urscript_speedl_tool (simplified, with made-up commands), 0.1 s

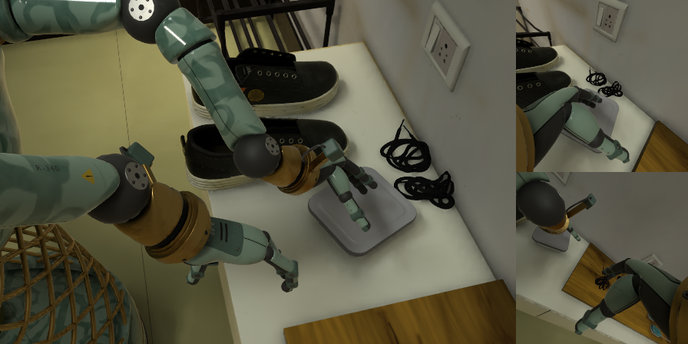R -18 527 275, 0 100 0, 100 0 1, 81, tips 13 -10 103, 18 89 104, 3 90 105. L 155 629 443, 70 59 -40, -23 -34 -91, 81, tips 13 11 103, 18 -89 104, -2 -94 105. Camera 747, 0 78 62, 100 0 0

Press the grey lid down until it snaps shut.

right: speedl(in_tool([0.000, 0.000, 0.000, 0.00, 0.00, 0.00]), a=5)
right: rq_move(0)
right: set_thumb([0.000, 0.000, 0.000])
right: set_index([0.000, 0.000, 0.000])
right: set_middle([0.000, 0.000, 0.000])
left: speedl(in_tool([-0.003, -0.006, -0.161, 0.00, 0.00, 0.00]), a=5)
left: rq_move(0)
left: set_thumb([0.000, 0.000, 0.000])
left: set_index([0.000, 0.000, 0.000])
left: set_middle([0.000, 0.000, 0.000])
